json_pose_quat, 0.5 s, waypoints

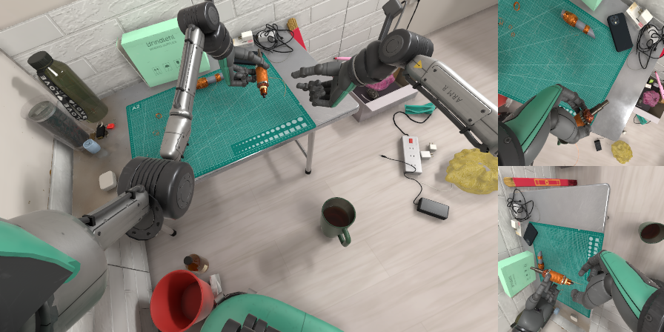R 684 158 210, -4 99 -15, 33 -13 -94, 18, tips 15 24 124, 16 70 125, 6 44 75, -10 40 66, -21 39 59. L 731 283 182, 44 -69 -57, 0 -64 77, 25, tips 14 -22 124, 23 -63 125, 6 -61 125, -10 -43 56, -22 -42 51. Camera 249 36 597, 41 33 -85, 38 -91 -17
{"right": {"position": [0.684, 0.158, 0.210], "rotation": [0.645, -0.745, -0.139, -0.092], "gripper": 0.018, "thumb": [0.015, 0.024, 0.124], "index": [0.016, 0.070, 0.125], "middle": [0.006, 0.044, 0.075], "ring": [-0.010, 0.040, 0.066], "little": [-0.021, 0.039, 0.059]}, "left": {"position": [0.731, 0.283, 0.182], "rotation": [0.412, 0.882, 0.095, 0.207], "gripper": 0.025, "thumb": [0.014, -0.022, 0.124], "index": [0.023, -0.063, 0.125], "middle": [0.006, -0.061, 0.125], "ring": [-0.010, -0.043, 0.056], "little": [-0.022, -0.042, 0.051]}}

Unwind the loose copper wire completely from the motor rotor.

{"right": {"position": [0.678, 0.179, 0.193], "gripper": 0.013, "thumb": [0.015, 0.026, 0.125], "index": [0.015, 0.067, 0.125], "ring": [-0.010, 0.040, 0.065]}, "left": {"position": [0.731, 0.284, 0.183], "gripper": 0.010, "thumb": [0.017, -0.042, 0.119], "index": [0.022, -0.052, 0.122], "middle": [0.005, -0.051, 0.121], "little": [-0.021, -0.041, 0.052]}}
